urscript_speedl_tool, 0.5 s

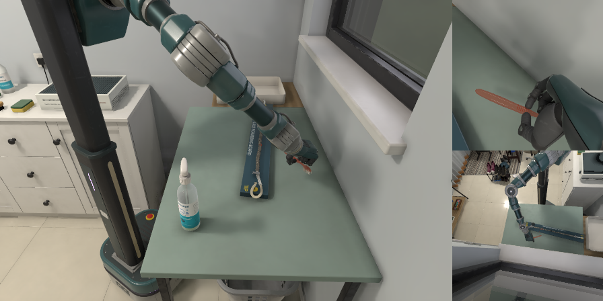R 244 582 742, -1 97 25, 93 -8 37, 1, tips 18 34 107, 20 55 108, 6 45 63, -10 43 56, -22 42 51. Base. Camera 638, 0 58 81, 100 1 0

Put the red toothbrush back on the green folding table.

speedl(in_tool([-0.107, 0.073, 0.007, 0.02, -0.12, 0.64]), a=5)
rq_move(255)
set_thumb([0.000, 0.000, 0.000])
set_index([0.000, 0.000, 0.000])
set_middle([0.000, 0.000, 0.000])
set_ring([0.000, 0.000, 0.000])
set_little([0.000, 0.000, 0.000])
set_base([0.000, 0.000, 0.000])
